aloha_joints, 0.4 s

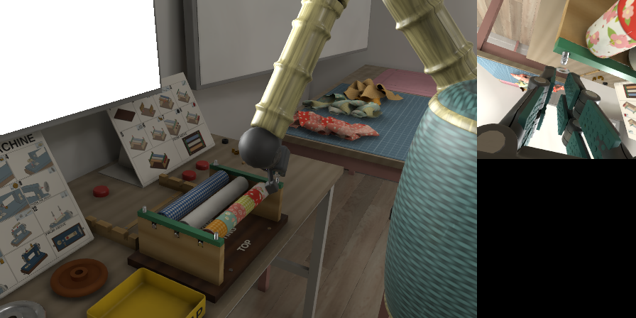R joints 145 -10 46 124 -63 -85 -13, 512 -43 924, 24 -81 -53, 96 28 0, 14. Torso joints 502. Base. Camera 19 851 1394, 52 -75 -41, -81 -58 4
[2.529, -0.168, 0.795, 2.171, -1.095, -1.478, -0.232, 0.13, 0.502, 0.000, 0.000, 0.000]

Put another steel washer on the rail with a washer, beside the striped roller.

[2.521, -0.174, 0.788, 2.175, -1.100, -1.467, -0.222, 0.11, 0.502, 0.000, 0.000, 0.000]
